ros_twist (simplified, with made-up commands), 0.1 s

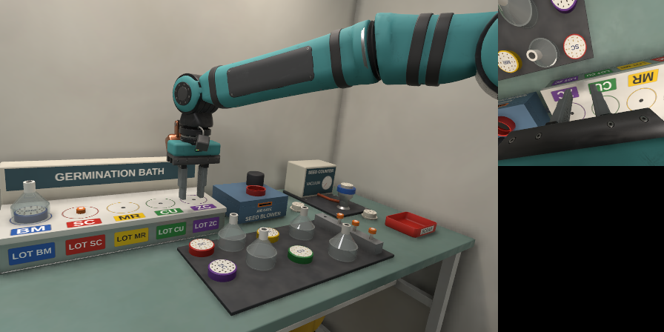R 774 262 118, 0 0 -100, 4 100 0, 34. Base. Camera 138 581 354, 78 -59 -22, -58 -81 9

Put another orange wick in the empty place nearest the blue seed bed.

twist: {linear: {x: -0.087, y: -0.219, z: 0.000}, angular: {x: 0.00, y: 0.00, z: 0.00}}
gripper: {position: 0.034}
cmd_vel: {linear: {x: 0.000, y: 0.000}, angular: {z: 0.00}}
